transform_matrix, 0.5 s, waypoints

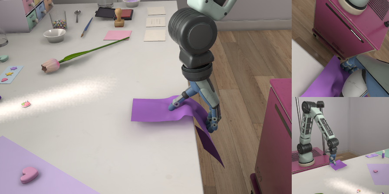R 668 100 724, 47 3 -88, -88 1 -47, 81, tips 13 -11 102, 18 89 104, 3 89 106, -11 90 103, -24 88 85. Camera 732 734 1182, 6 -84 -54, -100 -4 -4
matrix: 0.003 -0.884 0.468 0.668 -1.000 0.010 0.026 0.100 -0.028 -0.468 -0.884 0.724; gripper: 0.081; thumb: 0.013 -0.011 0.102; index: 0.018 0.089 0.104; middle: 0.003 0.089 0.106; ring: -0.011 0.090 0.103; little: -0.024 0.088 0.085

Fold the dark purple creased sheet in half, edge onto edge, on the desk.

matrix: 0.013 -0.845 0.534 0.671 -0.999 0.005 0.032 0.101 -0.030 -0.535 -0.845 0.717; gripper: 0.072; thumb: 0.012 -0.006 0.103; middle: 0.003 0.090 0.106; little: -0.024 0.088 0.086
